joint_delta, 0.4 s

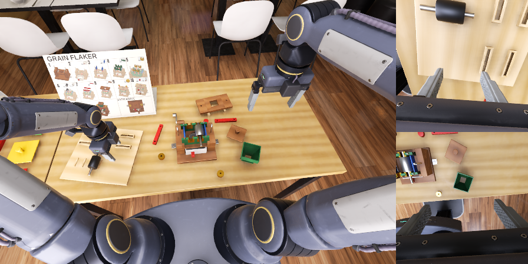R joints 7 0 15 102 -20 81 12, 365 -256 332, 0 0 -100, 0 -100 0, 110. L joints 20 28 11 115 -39 41 -79, 400 282 90, 0 -1 -100, 99 -16 0, 64. Torso joints 494. Base. Camera 41 -8 734, 53 -6 -84, -11 -99 0

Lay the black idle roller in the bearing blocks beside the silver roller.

L634505491458510482320500
